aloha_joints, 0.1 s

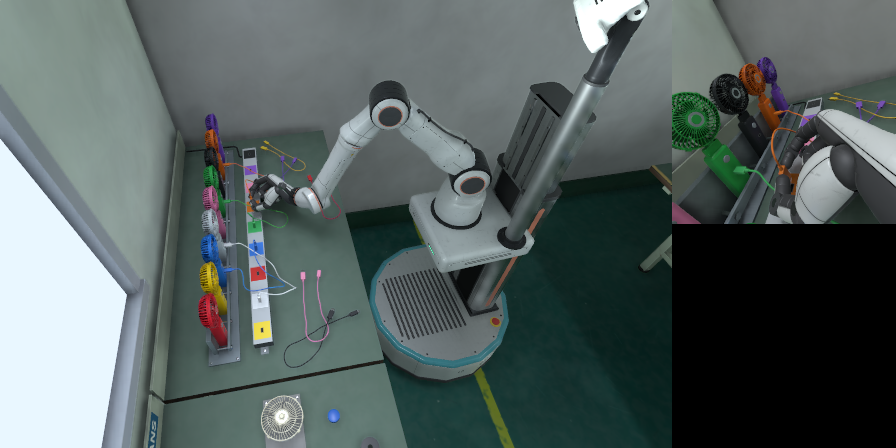R joints 15 42 113 55 -55 65, 741 -270 56, 85 -7 -52, -6 -100 4, 1, tips 24 51 154, 27 82 156, 9 64 89, -14 61 80, -32 59 72. Torso joints 479. Base. Camera 669 787 1137, -15 -62 -77, -97 24 -1
[0.254, 0.732, 1.976, 0.960, -0.952, 1.139, 0.01, 0.024, 0.051, 0.154, 0.027, 0.082, 0.156, 0.009, 0.064, 0.089, -0.014, 0.061, 0.080, -0.032, 0.059, 0.072, 0.479, 0.000, 0.000, 0.000]

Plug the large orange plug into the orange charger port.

[0.256, 0.747, 1.977, 0.944, -0.971, 1.170, 0.00, 0.026, 0.068, 0.146, 0.029, 0.065, 0.147, 0.009, 0.064, 0.089, -0.014, 0.062, 0.079, -0.031, 0.059, 0.072, 0.479, 0.000, 0.000, 0.000]
